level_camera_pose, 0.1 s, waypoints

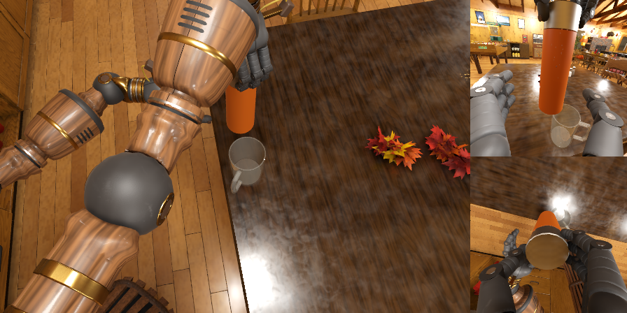R 0 535 427, 0 100 0, 50 0 -87, 59, tips 0 -41 145, 23 27 147, 0 36 146, -23 28 146. L -80 654 450, 100 2 -7, -7 0 -100, 115, tips 0 67 145, 23 -65 147, 0 -65 147, -23 -65 146. Camera 1701, -2 91 40, 100 2 0
R500634357500600500550500413059t500500500i500500500m500500500r500500500 L480664362600502493493500400115t500500500i500500500m500500500r500500500

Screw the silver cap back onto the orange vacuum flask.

R515638346500600500547500412045t500534491i500482495m500481496r500482495 L471663362600502493493500400115r500501500
